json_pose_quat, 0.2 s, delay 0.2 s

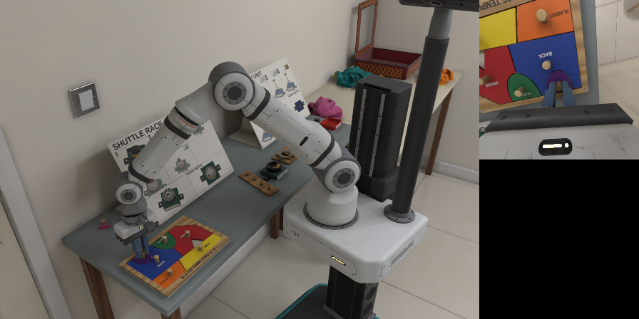R 553 -289 31, 1 0 -100, 100 4 1, 13. Base. Camera 906 549 844, -57 -64 -51, -74 67 -3
{"arm": {"position": [0.553, -0.289, 0.031], "rotation": [0.002, 0.692, 0.722, 0.004], "gripper": 0.013}, "base": [0.000, 0.000, 0.000]}

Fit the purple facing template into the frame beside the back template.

{"arm": {"position": [0.554, -0.289, 0.029], "rotation": [0.002, 0.692, 0.722, 0.003], "gripper": 0.028}}
